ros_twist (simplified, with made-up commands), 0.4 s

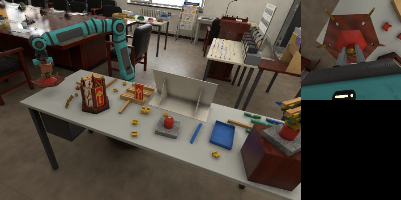R 499 -497 940, 0 1 -100, -60 80 1, 25. Camera 1557 223 1518, -83 0 -56, -5 100 7

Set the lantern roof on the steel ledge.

twist: {linear: {x: -0.006, y: -0.025, z: -0.197}, angular: {x: 0.00, y: 0.00, z: 0.25}}
gripper: {position: 0.000}
